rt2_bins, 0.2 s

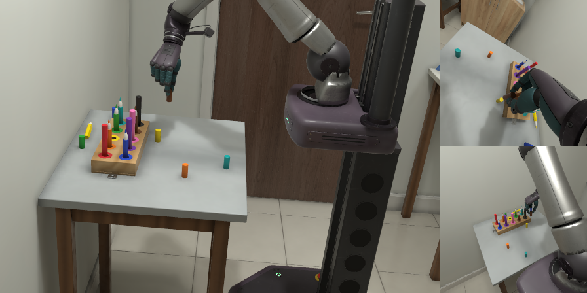R 492 -132 165, 0 0 -100, 26 97 0, 4, tips 15 33 124, 16 60 125, 7 44 64, -10 41 57, -21 41 52. Base. Camera 344 1515 790, -1 -90 -44, -100 -3 8

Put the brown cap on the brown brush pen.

0 160 143 131 128 128 128 255 128 128 128 128 128 128 128 128 128 128 128 128 128 128 128 128 128 128
